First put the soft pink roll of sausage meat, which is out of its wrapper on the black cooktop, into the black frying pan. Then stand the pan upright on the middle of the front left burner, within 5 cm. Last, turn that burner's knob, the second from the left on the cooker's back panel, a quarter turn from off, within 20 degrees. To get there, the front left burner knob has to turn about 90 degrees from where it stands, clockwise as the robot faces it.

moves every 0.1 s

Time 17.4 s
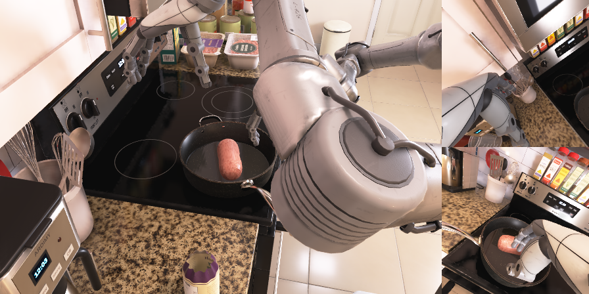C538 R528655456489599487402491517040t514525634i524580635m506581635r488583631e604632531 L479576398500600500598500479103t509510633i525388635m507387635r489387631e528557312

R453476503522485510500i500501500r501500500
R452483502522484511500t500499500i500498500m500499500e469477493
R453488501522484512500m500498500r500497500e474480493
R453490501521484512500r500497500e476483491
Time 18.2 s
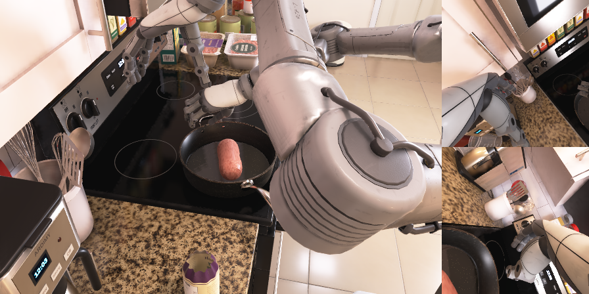C538 R484642459454581536415470457041t514522634i524580635m506580635r489580631e581614524 L479576398500600500598500479103t509510633i525388635m507387635r489387631e528557311

R453493502521484511500e484489490
R453493503521484511500e484492488
R454493503522484511500e484492487
R454493503522483511500e485494486
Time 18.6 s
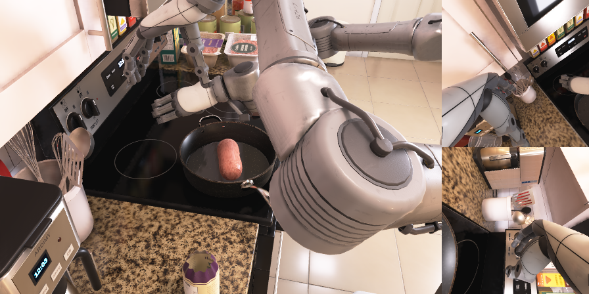C538 R462638461433558547432477431041t514522634i524580635m506580635r489580631e573609519 L479576398500600500598500479103t509510633i525388635m507387635r489387631e528557311

R453494504522483511500e485498484
R451495505521484511500e483503479
R451497506520485511500e483511474
R455500507516487509500
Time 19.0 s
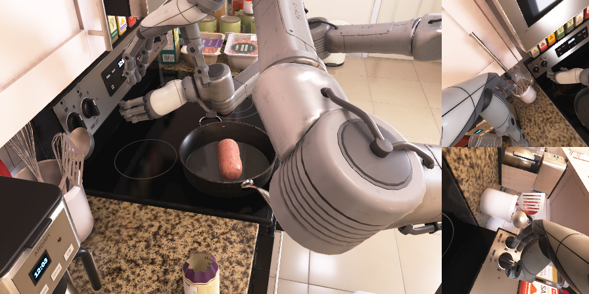C538 R440634463416531544452493412041t514522634i524580635m506580635r489580631e566608511 L479576398500600500598500479103t509510633i525388635m507387635r489387631e528557311

R462505508512490506500
R473507507508493503500
R483506505505496502500
R493504503
